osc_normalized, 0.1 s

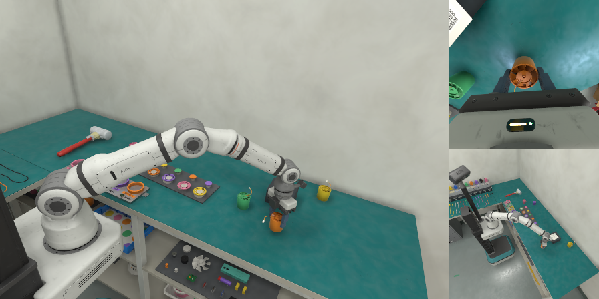R 514 -546 59, 0 0 -100, -54 -84 0, 55. Base. Camera -338 -671 807, 80 35 -48, 43 -90 7

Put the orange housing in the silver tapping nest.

[-0.019, 0.157, 0.029, -0.001, -0.001, 0.007, 0.11, 0.000, 0.000, 0.000]
